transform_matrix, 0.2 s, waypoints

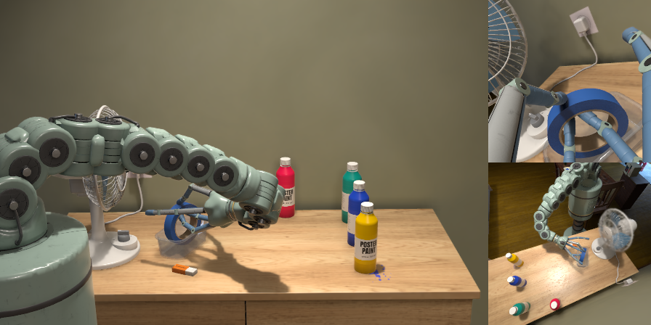R 430 -421 939, 85 47 -26, -17 -22 -96, 17, tips 0 -15 191, 103 -33 189, 9 12 191, -9 12 191, -103 -33 189. Camera -1261 -58 1654, 90 -29 -32, -31 -95 -2
matrix: 0.505 -0.170 0.846 0.430 -0.857 -0.220 0.467 -0.421 0.106 -0.961 -0.257 0.939; gripper: 0.017; thumb: 0.000 -0.015 0.191; index: 0.103 -0.033 0.189; middle: 0.009 0.012 0.191; ring: -0.009 0.012 0.191; little: -0.103 -0.033 0.189

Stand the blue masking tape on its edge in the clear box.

matrix: 0.503 -0.172 0.847 0.430 -0.858 -0.219 0.465 -0.422 0.105 -0.960 -0.258 0.928; gripper: 0.002; thumb: 0.000 0.003 0.184; middle: 0.006 -0.001 0.187; ring: -0.006 0.000 0.187
